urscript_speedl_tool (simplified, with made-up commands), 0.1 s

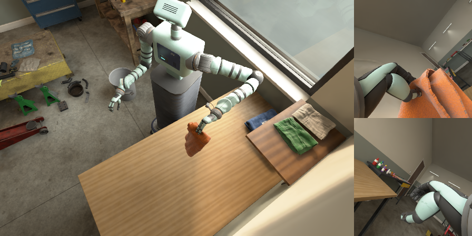R -415 1168 705, -14 78 -61, -50 -59 -64, 42, tips 13 12 105, 18 67 105, 4 67 105. L 135 890 413, -52 64 -57, 43 77 48, 5, tips 11 -25 104, 18 -43 106, 2 -42 107. Base. Camera 1342, 2 88 48, 100 -3 0

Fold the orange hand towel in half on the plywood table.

right: speedl(in_tool([0.000, 0.000, 0.000, 0.00, 0.00, 0.00]), a=5)
right: rq_move(120)
right: set_thumb([0.000, 0.000, 0.000])
right: set_index([0.000, 0.000, 0.000])
right: set_middle([0.000, 0.000, 0.000])
left: speedl(in_tool([-0.104, 0.006, -0.119, -0.01, -0.26, -0.22]), a=5)
left: rq_move(255)
left: set_thumb([0.000, 0.000, 0.000])
left: set_index([0.000, 0.000, 0.000])
left: set_middle([0.000, 0.000, 0.000])
set_base([0.000, 0.000, 0.00])
